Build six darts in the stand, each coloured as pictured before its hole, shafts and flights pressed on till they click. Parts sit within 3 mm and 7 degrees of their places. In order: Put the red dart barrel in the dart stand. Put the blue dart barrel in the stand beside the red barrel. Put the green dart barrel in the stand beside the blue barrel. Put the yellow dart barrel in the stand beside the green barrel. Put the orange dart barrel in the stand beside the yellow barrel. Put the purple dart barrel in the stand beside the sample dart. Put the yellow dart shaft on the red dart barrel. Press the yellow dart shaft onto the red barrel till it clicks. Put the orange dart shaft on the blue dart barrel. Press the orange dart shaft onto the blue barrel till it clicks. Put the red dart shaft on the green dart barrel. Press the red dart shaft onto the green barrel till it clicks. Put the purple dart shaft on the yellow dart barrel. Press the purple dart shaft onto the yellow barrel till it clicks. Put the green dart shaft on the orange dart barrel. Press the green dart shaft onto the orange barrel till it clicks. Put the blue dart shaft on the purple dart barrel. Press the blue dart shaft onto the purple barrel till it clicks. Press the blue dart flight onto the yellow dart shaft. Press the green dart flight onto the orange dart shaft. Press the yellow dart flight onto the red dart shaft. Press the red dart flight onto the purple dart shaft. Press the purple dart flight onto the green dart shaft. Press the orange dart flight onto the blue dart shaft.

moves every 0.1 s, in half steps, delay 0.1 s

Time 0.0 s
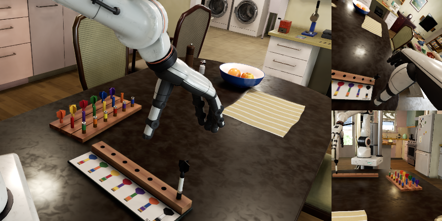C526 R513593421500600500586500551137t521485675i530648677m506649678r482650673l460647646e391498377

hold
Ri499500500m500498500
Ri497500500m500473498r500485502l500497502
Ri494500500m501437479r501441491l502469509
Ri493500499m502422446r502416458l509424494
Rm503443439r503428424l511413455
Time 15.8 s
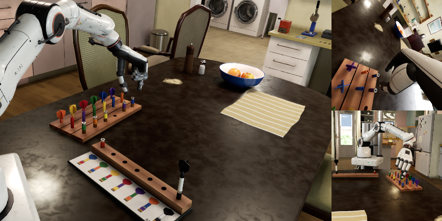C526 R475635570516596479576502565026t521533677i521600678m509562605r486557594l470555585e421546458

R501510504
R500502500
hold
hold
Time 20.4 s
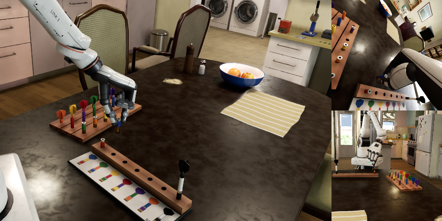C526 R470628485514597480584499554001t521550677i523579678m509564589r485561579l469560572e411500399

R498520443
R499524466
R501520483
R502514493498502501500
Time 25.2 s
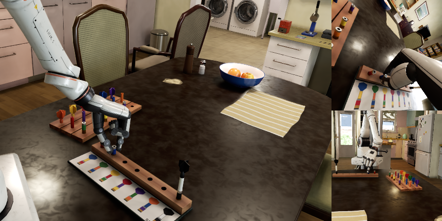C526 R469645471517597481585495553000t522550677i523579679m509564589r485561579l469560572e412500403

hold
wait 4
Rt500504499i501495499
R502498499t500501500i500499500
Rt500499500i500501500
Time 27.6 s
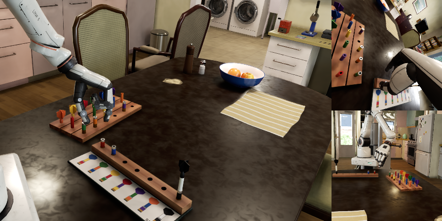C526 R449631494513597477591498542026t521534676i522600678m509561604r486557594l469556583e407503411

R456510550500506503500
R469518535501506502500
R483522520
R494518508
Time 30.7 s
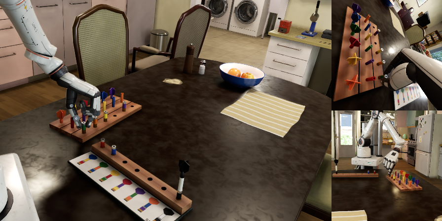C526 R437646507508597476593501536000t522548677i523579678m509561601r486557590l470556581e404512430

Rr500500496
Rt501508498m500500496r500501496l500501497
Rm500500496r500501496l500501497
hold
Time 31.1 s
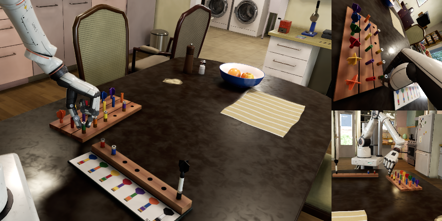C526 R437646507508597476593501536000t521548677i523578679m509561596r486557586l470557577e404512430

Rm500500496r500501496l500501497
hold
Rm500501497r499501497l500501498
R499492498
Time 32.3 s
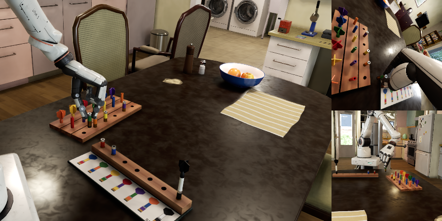C526 R446631498508597476593501536002t521548677i523578679m509564589r485560580l469560572e406504414

R570470425
R572476424
R572482424
R575490421
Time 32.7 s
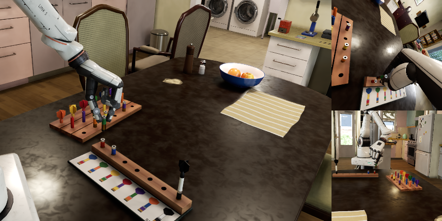C526 R463624480507597476593502536002t521548677i523578679m509564589r485560580l469560572e409499396

R572500424
R560520434500500497500
R547536448
R527542471
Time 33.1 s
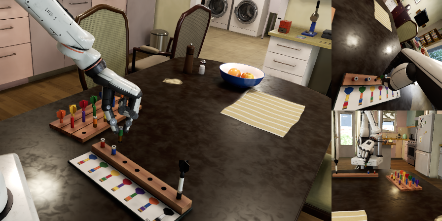C526 R476625466507597476593502536002t521548677i523578679m509564589r485560580l469560572e409498390

R512540487
R505528496
R500514497
R499506498
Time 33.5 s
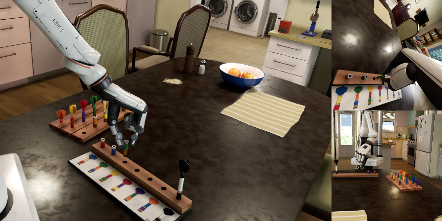C526 R480634462508597476593501536002t521548677i523578679m509564589r485560580l469560572e411499394

hold
hold
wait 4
R499500498
R499506498500500497500
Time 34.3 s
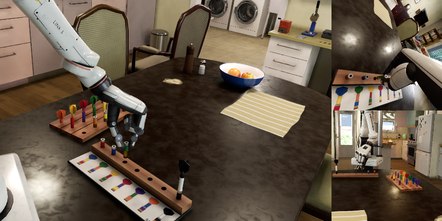C526 R480634462508597476593501536002t521548677i523578679m509564589r485560580l469560572e411499394

R499510498
R499510498
R499510498
R499510498
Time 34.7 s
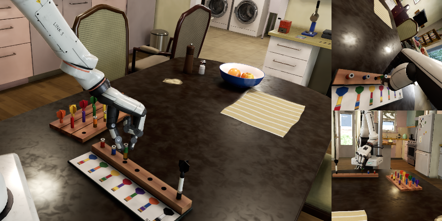C526 R480637462510597476593500536002t521548677i523578679m509564589r485560580l469560572e412499396

R500508497
R500506497
R502506499
R502506499
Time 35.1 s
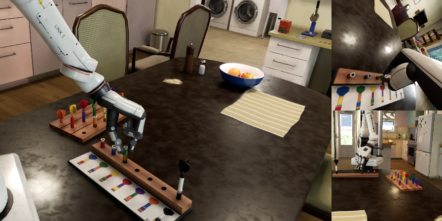C526 R480638462510597476593500536002t521548677i523578679m509564589r485560580l469560572e413499397

R502508499
R500508497
R500508497
R499506498
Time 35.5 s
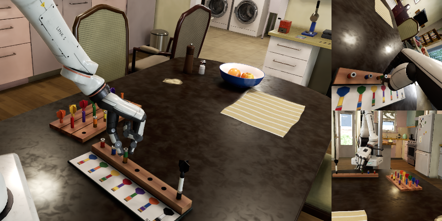C526 R480640462510597476593500536002t521548677i523578679m509564589r485560580l469560572e414500399

R499506498
R500508500
R502508499
R500508497
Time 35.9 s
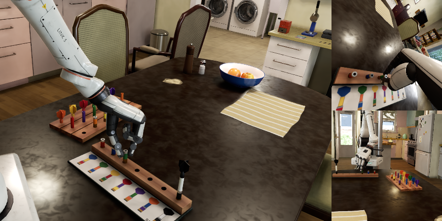C526 R480642462510597476593500536002t521548677i523578679m509564589r485560580l469560572e414500400

R499506498
R499506498
R502508499
R500508497
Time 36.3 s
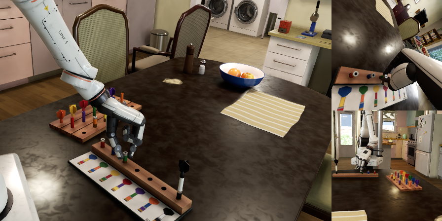C526 R480644462510597476593500536002t521548677i523578679m509564589r485560580l469560572e415501402

R499506498
R499502498
hold
R500498497
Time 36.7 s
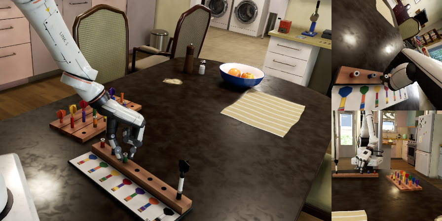C526 R480645462510597476593500536002t521549677i523578679m509564589r485560580l469560572e416501403

hold
R500500497
hold
hold
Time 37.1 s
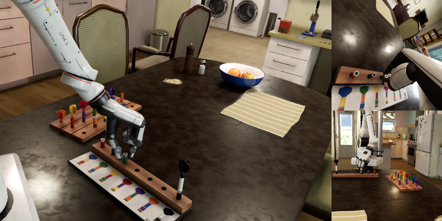C526 R480645462510597476593500536002t521549677i523578679m509564589r485560580l469560572e416501403

hold
Rt500504499i500496499
R500498497t500501500i500499500
Rt500499500i500501500
Rt500498500i500501500
R500498500t500498500i500502500
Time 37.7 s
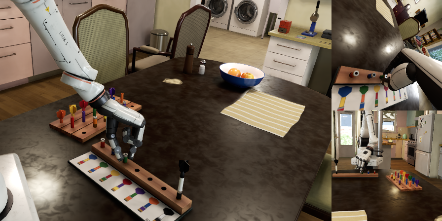C526 R480645462510597476593500536004t521547677i523580679m509564589r485560580l469560572e415501403

Rt500497500i499503500
R499494498t500493500i498511499m500500503r500498503l500499502
R500486497t500488500i498515499m500501506r500499505l501497507
R500468497t500487500i499516500m500499507r500499505l501498505
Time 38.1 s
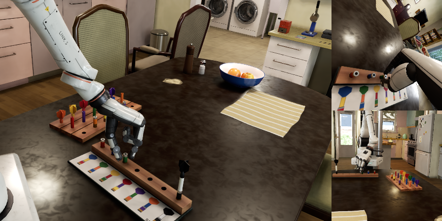C526 R480644462510597476593500536012t521542677i522586678m509564591r486559581l468559574e415501402

R498454504t501493500i500510500m499498511r500499509l501498507
R488452529t500498500i500505500l501499506
R476460558t500501500m499499507r500499507
R469474580r500500503
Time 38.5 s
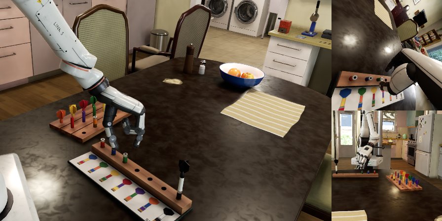C526 R477634468510597477593499536027t521533677i522600678m509562603r486557592l469556583e412499398

R464486590m500500502r500500502l501500502
R463494594m500500502
R463496594
R464496593
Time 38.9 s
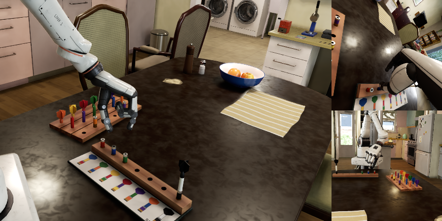C526 R470632487510596476593499536026t521533677i521600678m509561605r486557594l470556585e413502408

R464496590
R463496591
R464496593
R463496594
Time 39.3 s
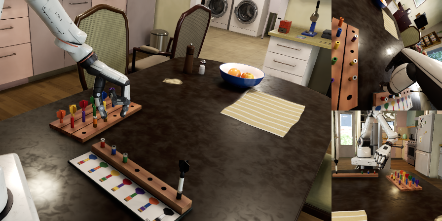C526 R461632510510596475593499536026t521533677i522600678m509561605r486558594l470556585e412510425

R464498590501500502500
R468502581
R474508568
R480516547
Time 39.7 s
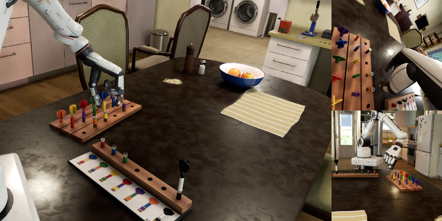C526 R455632527510596475593500536026t521533677i522600678m509561605r486558594l470556585e410517435

R488522529
R495518512
R498510501
hold
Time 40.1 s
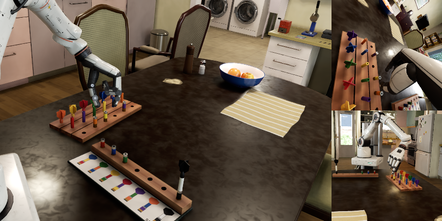C526 R452637533510596475593500536026t521533677i522600678m509561605r486558594l470556585e409522442

R500500497
hold
hold
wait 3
R502510496500500503500t500506500i500494500
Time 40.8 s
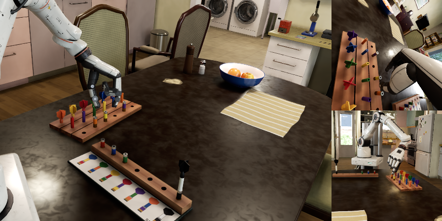C526 R452637533509597476593500536026t521533677i522600678m509561605r486558594l470556585e409522442

R503524495
R502534496t500506500i500494500
R499534498t500505500i500494500
R499526498t500505500i500494500
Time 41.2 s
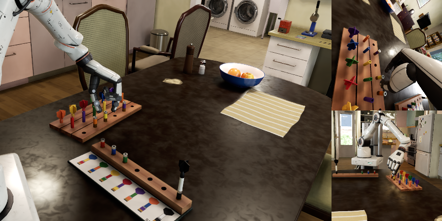C526 R453644533508597475593501536016t521540677i522594678m509561605r486558594l470556585e410525444

R500514497t500505500i500494500
R500504497t500505500i500494500
Rt500505500i500494500
Rt500505500i501494500
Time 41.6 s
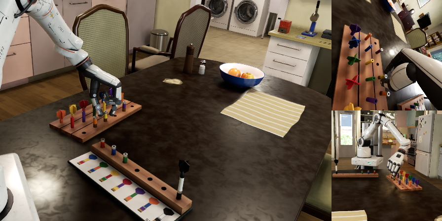C526 R453646533508597476593501536007t522546677i522587679m509561606r486558594l470556585e410526445

Rt500505500i501493500
Rt500505500i501494500
Rt500501499i500497499
Rt500505498i500495498m500500499r500500499l500500499
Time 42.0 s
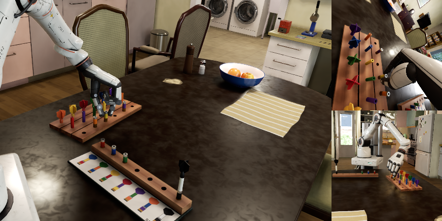C526 R453646533508597476593501536001t522549677i523581679m509561606r486558594l470556585e410525445

Rt501509497i501492497m500499495r500500496l500500496
Rl501500496
Rm500500495r500500496l501501496
Rt500508498m500500495r500500496l501501496
